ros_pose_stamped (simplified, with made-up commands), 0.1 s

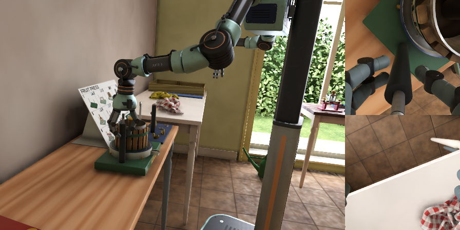R 425 -591 1066, 0 0 -100, 0 100 0, 126, tips 0 -75 146, 12 74 147, -12 74 147. L 408 500 915, 2 2 -100, -42 -91 -3, 30, tips 0 24 146, 12 -23 147, -12 -23 147. Base. Camera -168 1208 1228, 45 -86 -25, -87 -48 7
right_pose: {position: {x: 0.4251, y: -0.5907, z: 1.0661}, orientation: {x: 0.000, y: -1.000, z: -0.001, w: 0.001}}
right_gripper: {position: 0.1261}
right_thumb: {thumb_x: 0.0000, thumb_y: -0.0749, thumb_z: 0.1456}
right_index: {index_x: 0.0115, index_y: 0.0736, index_z: 0.1467}
right_middle: {middle_x: -0.0115, middle_y: 0.0736, middle_z: 0.1467}
left_pose: {position: {x: 0.4078, y: 0.4998, z: 0.9147}, orientation: {x: -0.977, y: 0.214, z: -0.008, w: 0.013}}
left_gripper: {position: 0.0299}
left_thumb: {thumb_x: 0.0000, thumb_y: 0.0240, thumb_z: 0.1456}
left_index: {index_x: 0.0115, index_y: -0.0232, index_z: 0.1469}
left_middle: {middle_x: -0.0115, middle_y: -0.0230, middle_z: 0.1467}
base: {forward: 0.0000, left: 0.0000, turn_left: 0.000}

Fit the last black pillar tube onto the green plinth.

right_pose: {position: {x: 0.4250, y: -0.5908, z: 1.0662}, orientation: {x: 0.000, y: -1.000, z: -0.001, w: 0.001}}
left_pose: {position: {x: 0.4075, y: 0.4994, z: 0.9154}, orientation: {x: -0.977, y: 0.214, z: -0.008, w: 0.013}}
left_gripper: {position: 0.0328}
left_thumb: {thumb_x: 0.0000, thumb_y: 0.0260, thumb_z: 0.1455}
left_index: {index_x: 0.0115, index_y: -0.0249, index_z: 0.1469}
left_middle: {middle_x: -0.0115, middle_y: -0.0247, middle_z: 0.1467}
base: {forward: 0.0000, left: -0.0001, turn_left: 0.000}
